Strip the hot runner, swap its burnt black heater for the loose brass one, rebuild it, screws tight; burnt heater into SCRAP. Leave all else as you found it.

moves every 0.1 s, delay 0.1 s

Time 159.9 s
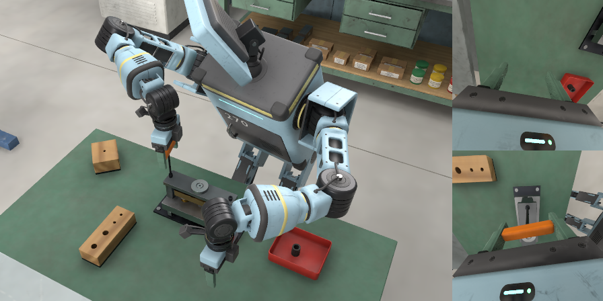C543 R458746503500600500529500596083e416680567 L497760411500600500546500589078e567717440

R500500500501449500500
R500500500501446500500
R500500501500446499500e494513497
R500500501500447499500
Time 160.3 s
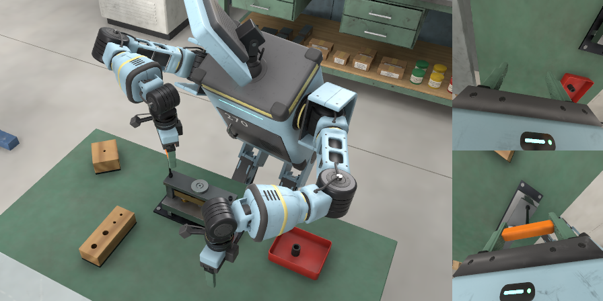C543 R458745503500600500460500592083e412688564 L496760412500600500546500589078e567717440

R500500501501447500500
R500500500501447500500e496511496
R499500500501447500500
R499499500500448500500e497507499
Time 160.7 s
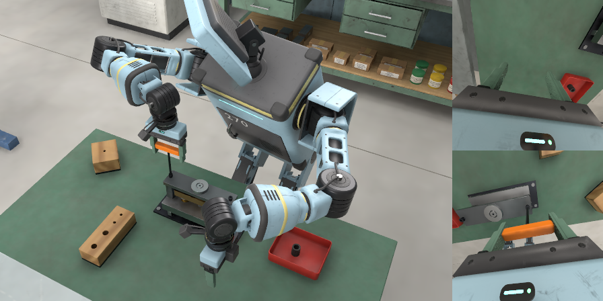C543 R458745503500600500406500534083e410694563 L496760412500600500546500589078e567717440

R500500500500448499500e497506500
R500500500501447499500
R500501500501447500500e497511496
R500500499500447500500
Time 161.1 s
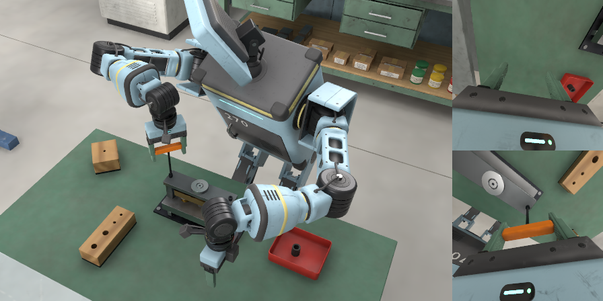C543 R457745503500600500410500455083e409698562 L497760412500600500546500589078e567717440

R500499500500446500500e498511496
R500500500500446499500
R499500499500447500500e498510497
R499500499501447500500
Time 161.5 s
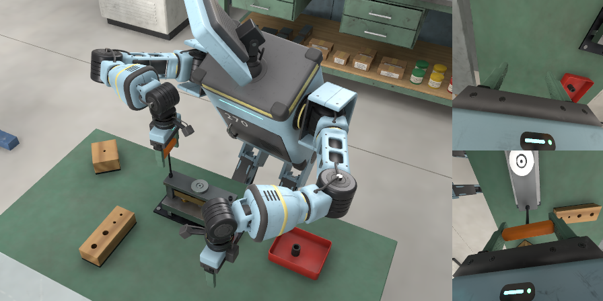C543 R457745503500600500472500404083e407703560 L497760412500600500546500589078e567717440

R501500499501446500500e500509495
R501501499500446499500
R500500500500447499500e499510497
R500499500500447500500
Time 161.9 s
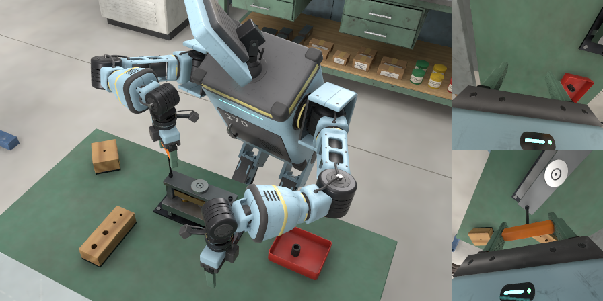C543 R457745502500600500551500414083e407708558 L497760411500600500546500589078e567717440

R500500500500446500500e500507497
R501500499501446500500
R501500500501446500500e500502499
R501500500500447499500e500496502
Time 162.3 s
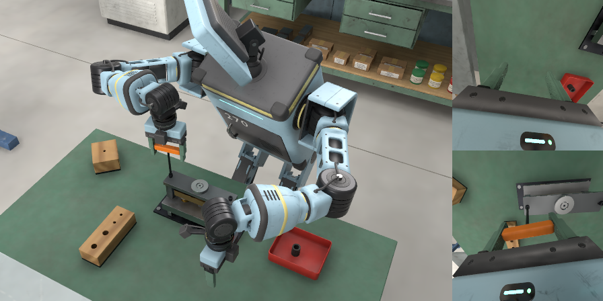C543 R457745502500600500598500478083e407711557 L496760412500600500546500589078e567717440

R500501500500463499500
R500502500500485500500
R500503500500497500500
R500505500
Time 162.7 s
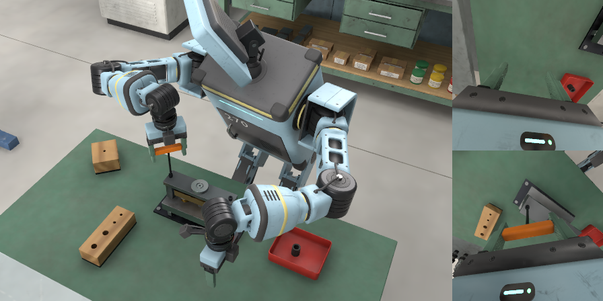C543 R457746502500600500595500532083e407711557 L496760412500600500546500589078e567717440

R500505500
hold
hold
R500501500500523500500
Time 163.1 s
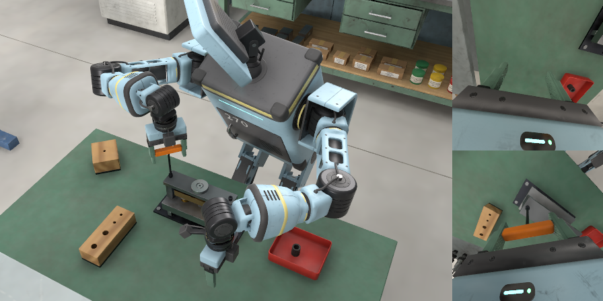C543 R457747503500600500595500532083e407712557 L497760412500600500546500589078e567717440

R500501500500546500500e499491505
R500501500499553500500
R500500500499553500500
R500500500500554500500e500491504
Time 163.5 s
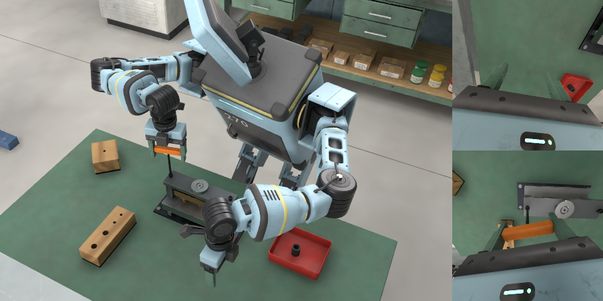C543 R457747503500600500595500468083e407709558 L496760412500600500546500589078e567717440

R500500500500554500500
R500500500500554500500e500490505
R500500500499553500500
R500500500499553500500e502487505
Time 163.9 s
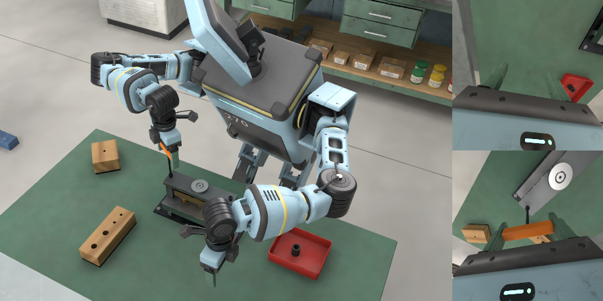C543 R457747503500600500541500409083e407705560 L496760412500600500546500589078e567717440

R501500500499554500500
R501500500499554500500
R501500500500553500500e503489503
R501500500500554500500
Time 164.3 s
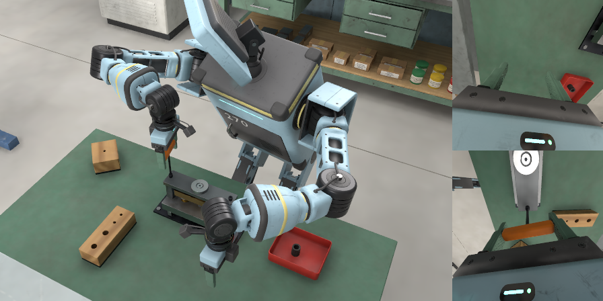C543 R457747503500600500462500408083e408700562 L496760412500600500546500589078e567717440

R501500500499554501500
R501500500499553500500e504487504
R501500500499553500500
R501500499499554500500
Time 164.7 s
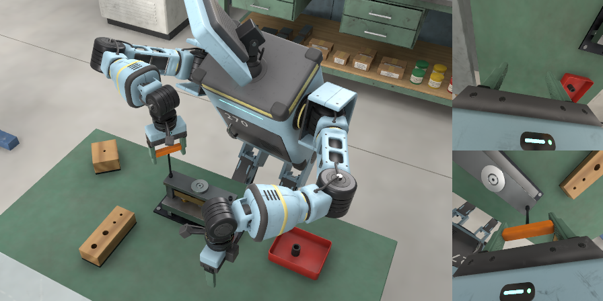C543 R457747503500600500406500465083e410694563 L496760412500600500546500589078e567717440

R501500499500554500500e505488503
R500500499500554500500
R500500499499553501500e506485505
R500500499499553501500
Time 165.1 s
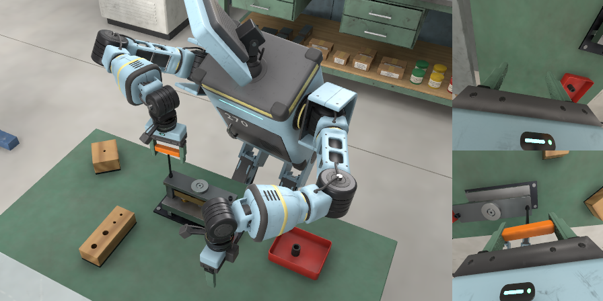C543 R457747503500600501411500545083e412689564 L497760412500600500546500589078e567717440

R500500499499554501500e508485504
R500500499499554501500
R500500499499554501500e510484504
R500500499499553501500
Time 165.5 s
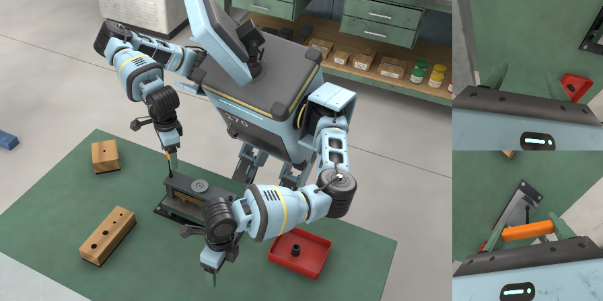C543 R458747503500600500472500596083e415683566 L496760412500600500546500589078e567717440

R500500499499550501500
R500497500500531501500
R500494500500506500500e498502500
R500495500500478500500e485522495
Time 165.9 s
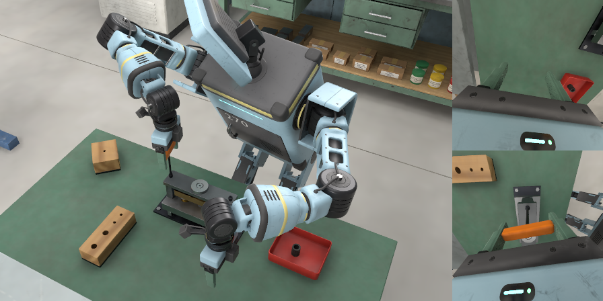C543 R458746503500600500529500596083e419677567 L496760411500600500546500589078e567717440

R500498500500457500500e483528493
R499500501500448499500
R500500501501446499500
R500500501501447500500e495512495
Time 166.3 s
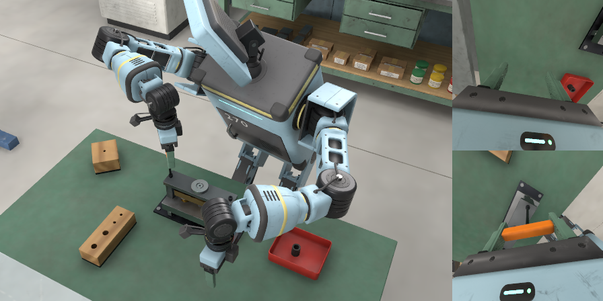C543 R457745503500600500466500594083e413687565 L496760411500600500546500589078e567717440

R500500500500447500500
R500500500500447500500
R499501500501447500500e496512496
R499500500501447499500
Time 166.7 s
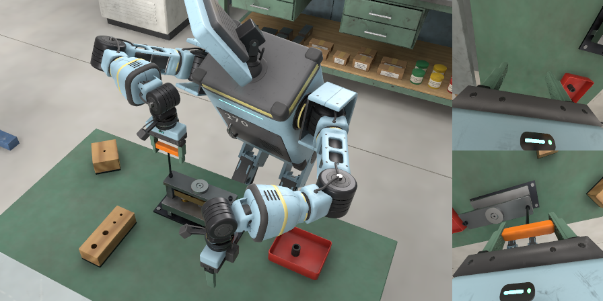C543 R457746503500600500408500540083e410693563 L496760412500600500546500589078e567717440

R500500500501448499500e498505499
R500500500500448500500
R500500500500447500500e498508497
R499500500501447500500
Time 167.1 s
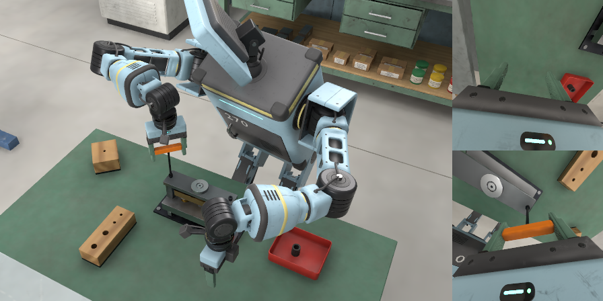C543 R457746503500600500408500461083e409696562 L497760412500600500546500589078e567717440

R499500500500447499500
R500500500500446499500e497512497
R500500499500446500500
R500500499500447500500e500507496
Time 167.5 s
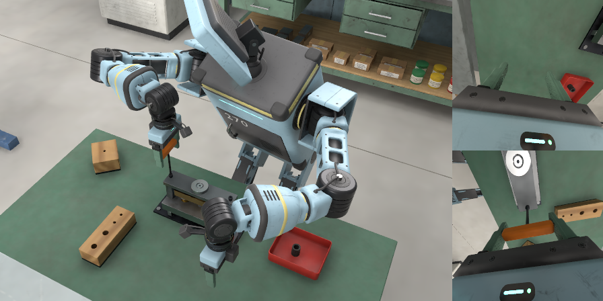C543 R457745503500600500466500406083e407702561 L496760412500600500546500589078e567717440

R500500499501447500500
R500499500501446500500
R501500500500446499500e499509497
R500500499500446499500
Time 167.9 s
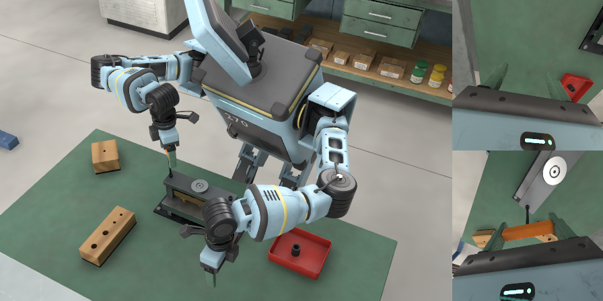C543 R457745503500600500545500411083e407706559 L496760412500600500546500589078e567717440

R500500499500447500500
R501501500500447500500e500509496
R501500500500446499500
R500499500501446500500e500503497
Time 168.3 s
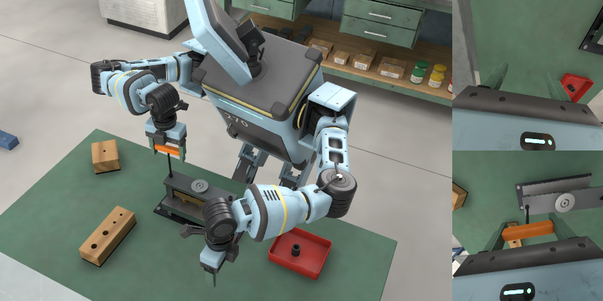C543 R457745502500600500596500472083e407710557 L496760411500600500546500589078e567717440

R500500500501449500500e501495501 Le500500500
R501501500500467500500
R501503500500488499500
R500504500
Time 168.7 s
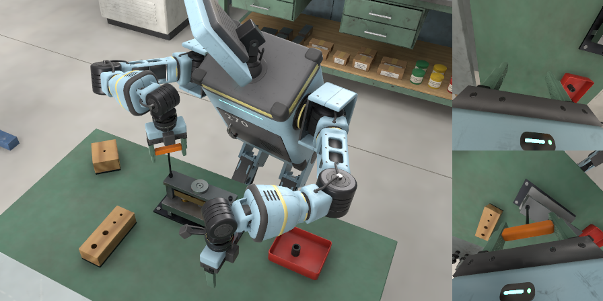C543 R457746502500600500595500532083e407711557 L497760412500600500546500589078e567717440

R499505500500500500500
R500504500
hold
hold
R500501500500523500500
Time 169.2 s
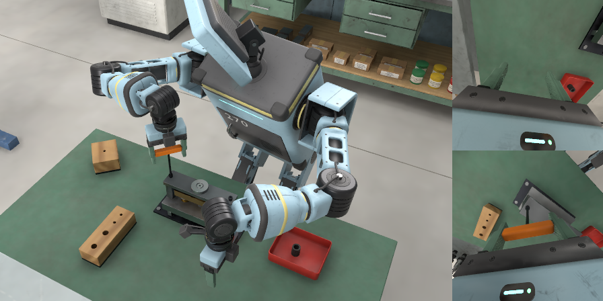C543 R457747503500600500595500532083e407712557 L497760412500600500546500589078e567717440

R500501500500546500500e499491505
R500501500500553500500
R500501500500553501500
R500500500500554500500e501491503
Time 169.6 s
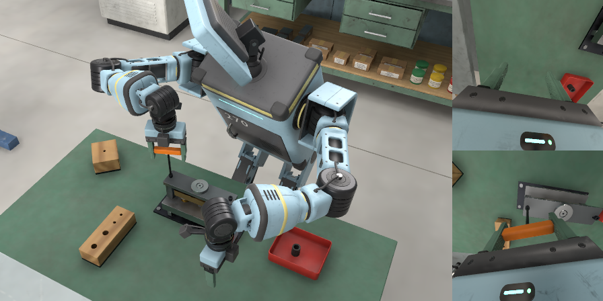C543 R457747503500600500598500478083e407709558 L496760412500600500546500589078e567717440

R500500500499554500500
R500500500499554500500e501488505
R500500500499553500500
R500500500499553500500
